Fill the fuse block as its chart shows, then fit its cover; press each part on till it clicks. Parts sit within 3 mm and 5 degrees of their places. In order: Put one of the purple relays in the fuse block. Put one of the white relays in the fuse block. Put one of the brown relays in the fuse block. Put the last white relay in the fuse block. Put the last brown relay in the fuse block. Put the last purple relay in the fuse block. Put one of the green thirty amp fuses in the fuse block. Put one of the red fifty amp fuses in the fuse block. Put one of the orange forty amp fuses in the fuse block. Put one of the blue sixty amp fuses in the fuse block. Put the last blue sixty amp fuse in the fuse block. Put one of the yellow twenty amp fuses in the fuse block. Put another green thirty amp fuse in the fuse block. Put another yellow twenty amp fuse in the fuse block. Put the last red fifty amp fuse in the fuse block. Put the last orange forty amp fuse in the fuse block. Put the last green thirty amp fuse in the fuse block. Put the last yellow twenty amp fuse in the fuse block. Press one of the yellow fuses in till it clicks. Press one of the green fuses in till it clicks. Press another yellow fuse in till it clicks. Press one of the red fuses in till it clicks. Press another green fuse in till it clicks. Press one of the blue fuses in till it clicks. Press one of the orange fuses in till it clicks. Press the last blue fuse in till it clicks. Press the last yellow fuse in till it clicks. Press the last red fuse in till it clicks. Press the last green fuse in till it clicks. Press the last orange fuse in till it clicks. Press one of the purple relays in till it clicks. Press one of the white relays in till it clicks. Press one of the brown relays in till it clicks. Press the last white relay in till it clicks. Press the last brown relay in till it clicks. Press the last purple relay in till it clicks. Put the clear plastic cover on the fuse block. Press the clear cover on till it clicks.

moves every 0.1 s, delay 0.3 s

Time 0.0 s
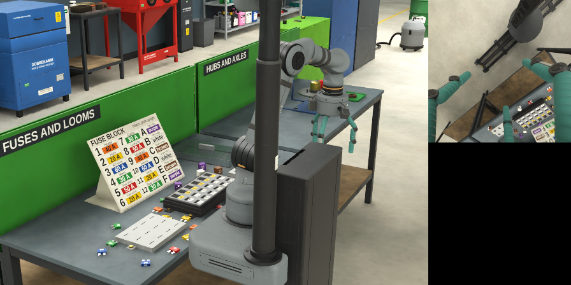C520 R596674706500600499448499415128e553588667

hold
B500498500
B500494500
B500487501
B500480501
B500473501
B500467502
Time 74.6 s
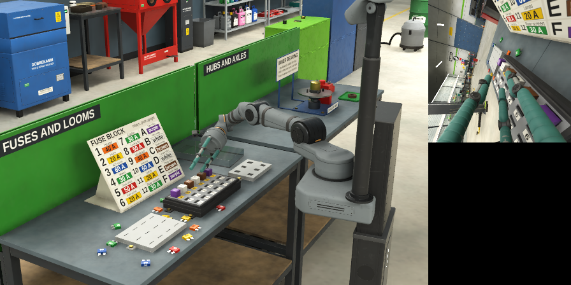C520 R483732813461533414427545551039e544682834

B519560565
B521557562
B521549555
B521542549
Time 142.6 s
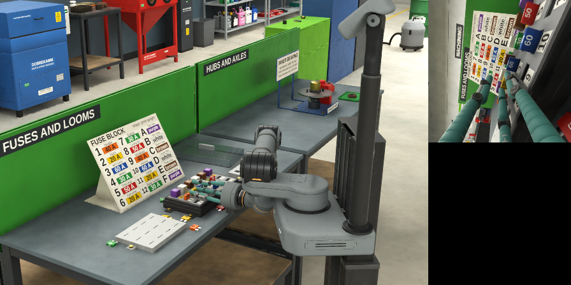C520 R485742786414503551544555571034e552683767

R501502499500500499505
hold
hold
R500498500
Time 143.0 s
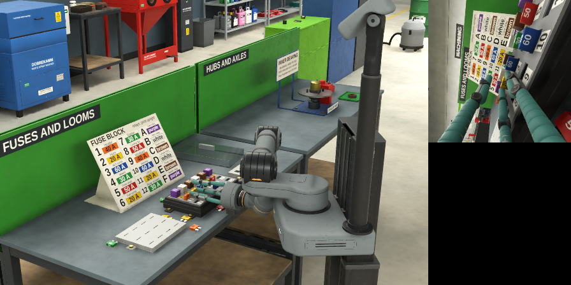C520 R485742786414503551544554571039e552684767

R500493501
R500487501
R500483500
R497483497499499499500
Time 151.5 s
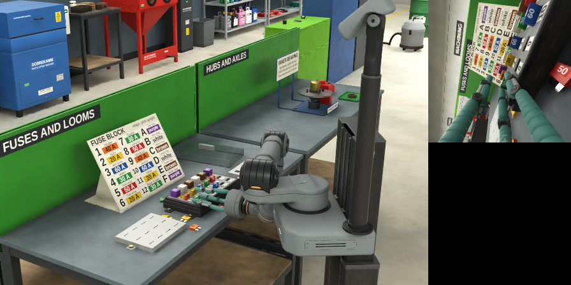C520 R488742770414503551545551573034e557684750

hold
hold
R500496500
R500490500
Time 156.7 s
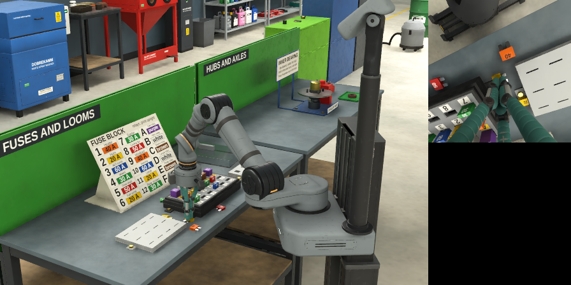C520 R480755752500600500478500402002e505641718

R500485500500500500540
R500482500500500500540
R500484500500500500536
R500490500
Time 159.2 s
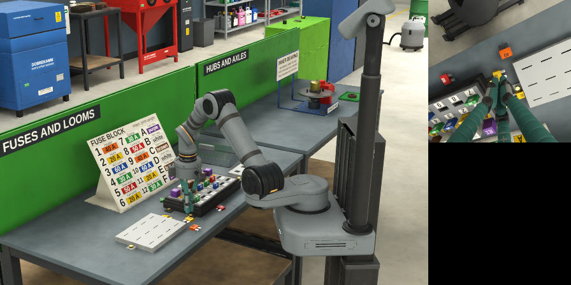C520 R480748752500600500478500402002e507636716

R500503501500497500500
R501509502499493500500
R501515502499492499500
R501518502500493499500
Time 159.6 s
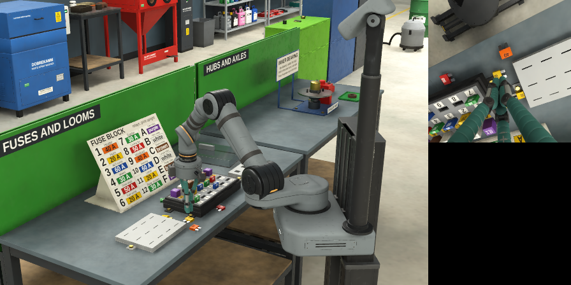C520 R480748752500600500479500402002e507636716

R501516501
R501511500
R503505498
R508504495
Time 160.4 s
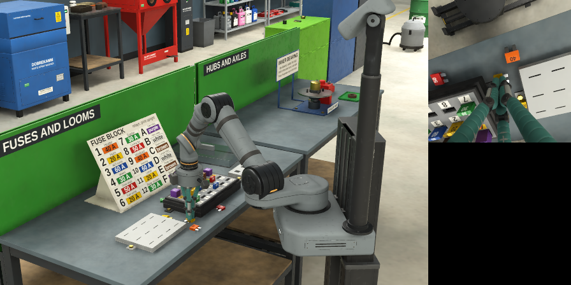C520 R482755752501600500489500401002e505640719

R513502491
R507498495
R504491499499492500540
R504485502500478500540
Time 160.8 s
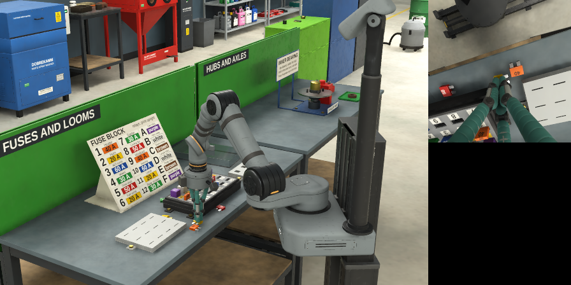C520 R490755748500600500489500401002e510637716

R505484503500468500540
R506488503500465500536
R504494503499473500500
R501498502499487500500
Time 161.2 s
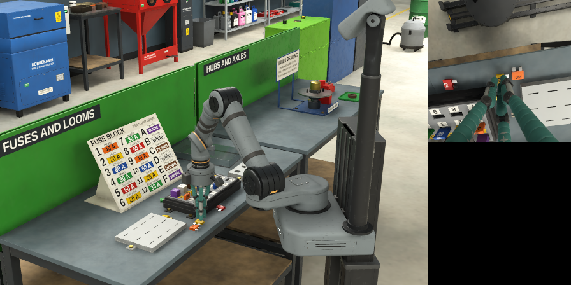C520 R492751747500600500511500401013e512634715

hold
hold
hold
hold
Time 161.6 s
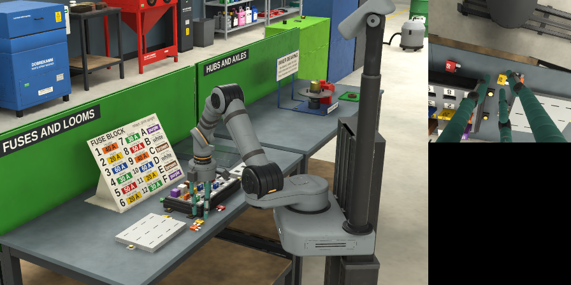C520 R493749748500600499541499409045e514631715

hold
R500505504500499500500
R499510507500498500500
R498515507
R498516505501499500500
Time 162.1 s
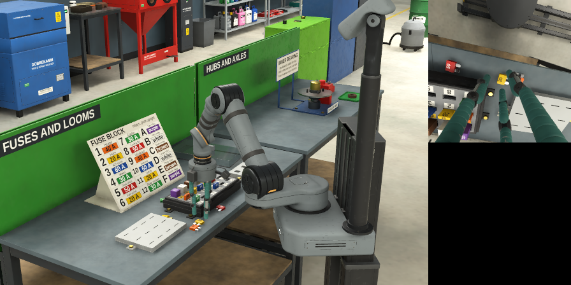C520 R493749748500600499541499409045e514631715

R499513502
R500508500500500500460
R500505500500500500460
R500504500500500500460
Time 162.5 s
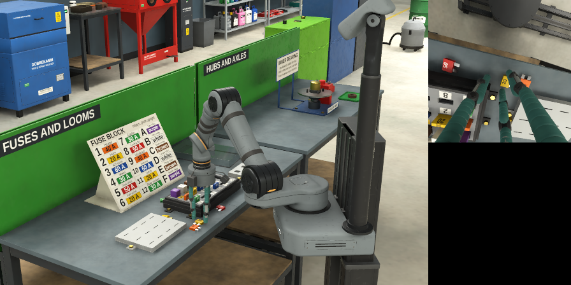C520 R493755751500600499543499410045e512635719

R500502500500500500460
hold
hold
hold
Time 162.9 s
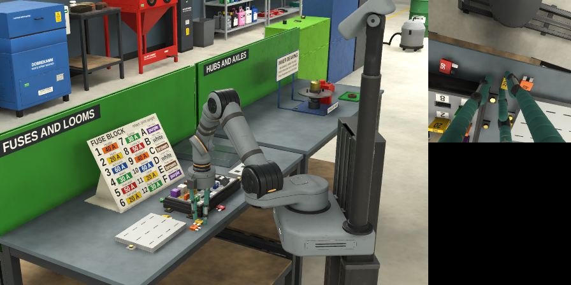C520 R493757751501600499543499410035e511637720

hold
R500488499500501501500
R501474500499504502500
R504463504498516508500e522479490
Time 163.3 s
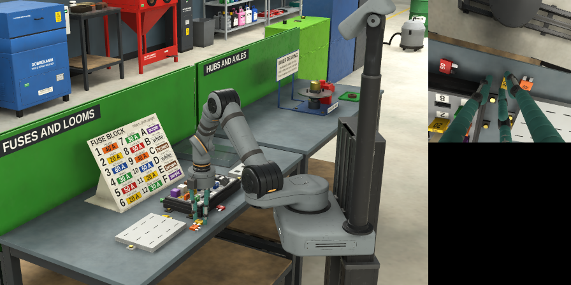C520 R493757751501600499543499410034e511637720

R506460509495529514500e532480491
R508465513491537517500
R508474516487539517500
R507482519484540517500
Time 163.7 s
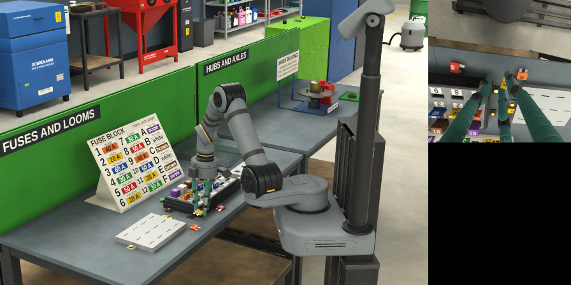C520 R493745752492600498527501404034e516631717

R507486521482540516500
R507489522479539515500
R506491523477539514500
R506494524475538513500
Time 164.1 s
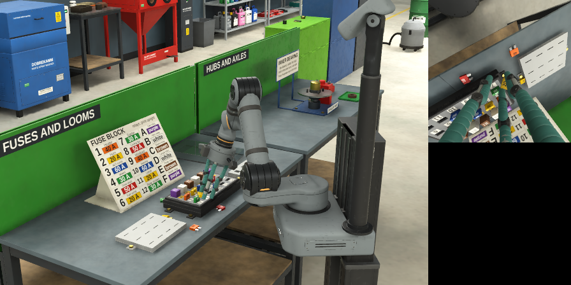C520 R496735759465593492471481406034e529627720

R505496523473537513500
R505496524472536512500
R504497525471536511500
R503498525470535511500
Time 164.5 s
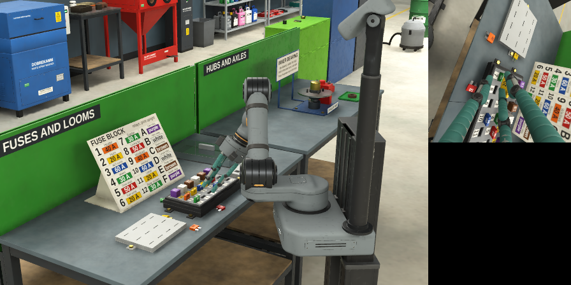C520 R499731769441580488434444449034e539630733

R503498525469534511500
R503498526468534511500
R503497527468534512500
R503497527468532513500
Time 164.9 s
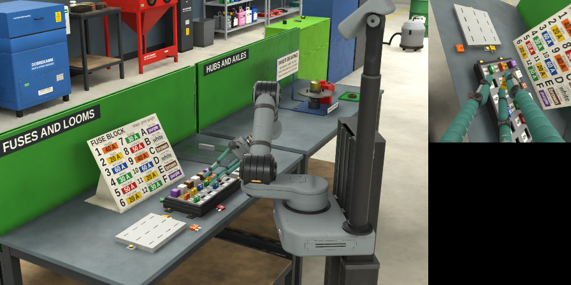C520 R500730780423564492436425517034e548637747

R504497528468532514500
R505498529468531516500
R505498530468530518500
R506499531469528519500
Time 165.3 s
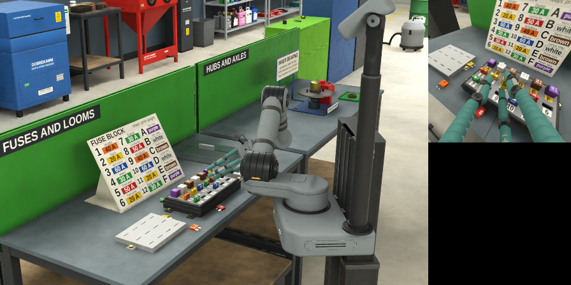C520 R502728792412548505472440575034e556643756

R506500532469527521500
R507501532470525524500
R508502533471523526500
R510506537473519527500
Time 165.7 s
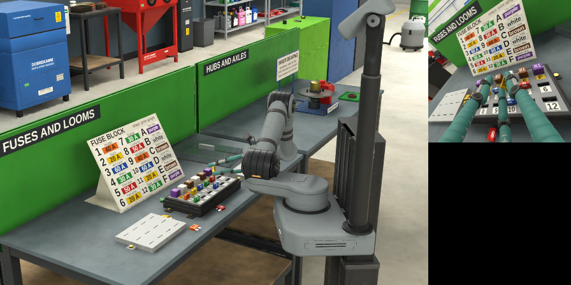C520 R504728805408530526522484596034e562651762

R510512539476516526500
R508518529485510518500
R504520516494505508500
R501513506498502502500
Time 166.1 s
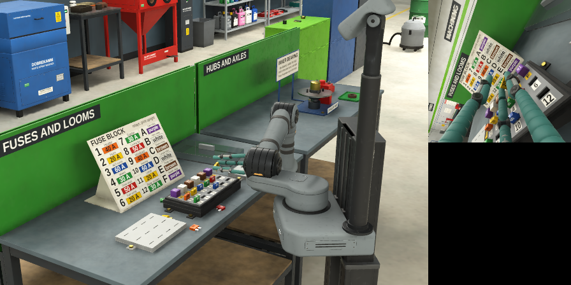C520 R508729821412510546546538581034e566663770

hold
hold
hold
R501505500500500500500
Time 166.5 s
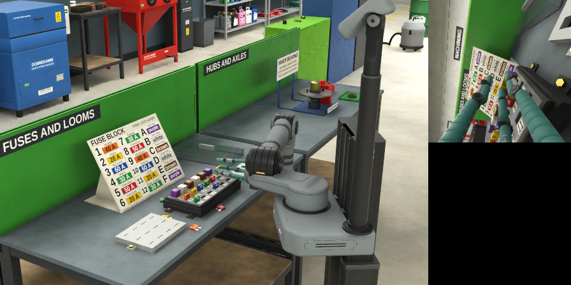C520 R509736827414504551546551573034e568676776

R501510499
R500512499
R500511500
R501510500
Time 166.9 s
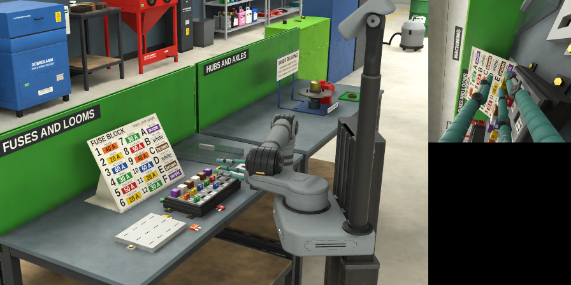C520 R509737827414504551546551573034e568676776

R502509500
R501506499
hold
R500503499499500499500
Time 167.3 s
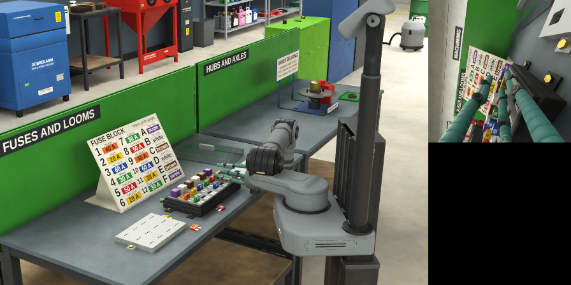C520 R510741827414504551546551573034e568681777

hold
R500502499499500499510
R500502499499500499506
hold
hold
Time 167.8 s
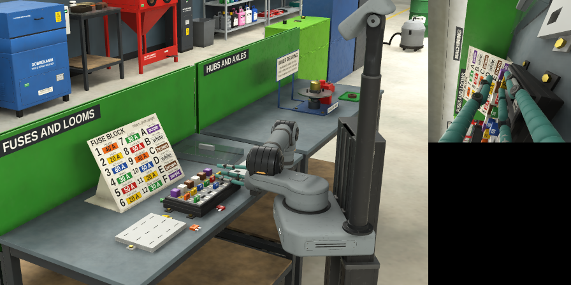C520 R510742827414503551546551573034e568682777

R500499500
R500493500
R500487500
R500483500
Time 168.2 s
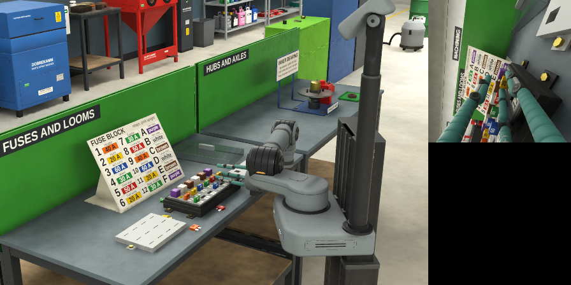C520 R510743827414504551546552572040e568682777

R500482498502498498500
R498482489511491486500
R496484479521484473460
R496489474526479469500
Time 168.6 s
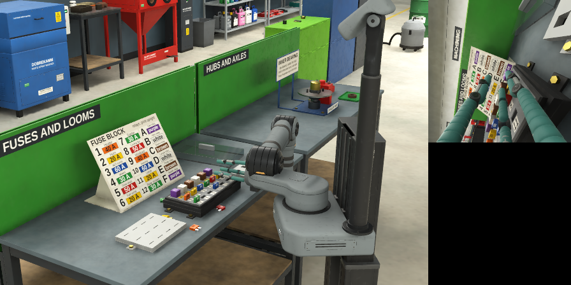C520 R510737827414505551546551572040e568677776

R497494475528476472500
R498497478529472475500
R498499478530471477500
R499500478531469479500
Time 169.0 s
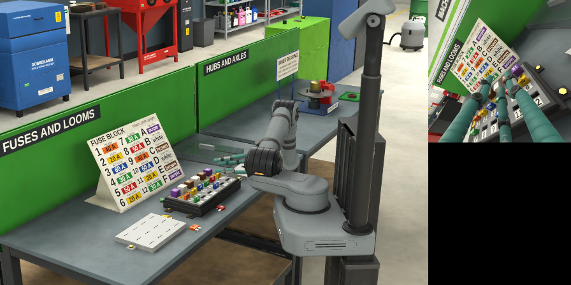C520 R508731818409525534537509592030e567661771

R499501477531468481500
R500502479531467484500
R500503479532466485500
R501503480532465486500
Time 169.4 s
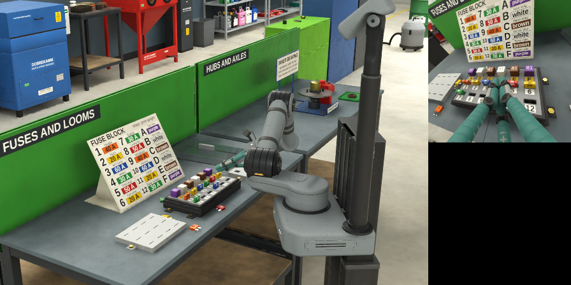C520 R508731808412546510489459591002e563651767

R501503480531464486500
R501503481530464487500
R501503482530463487500
R501503483529463486500
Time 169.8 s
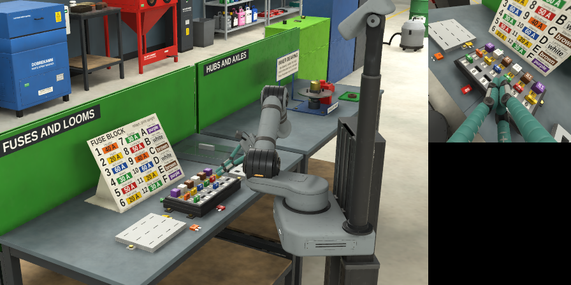C520 R509732799423564494441433545002e556645763

R501503483528462485500
R500504483525462484500
R500505484522463483500
R499506485520462482500
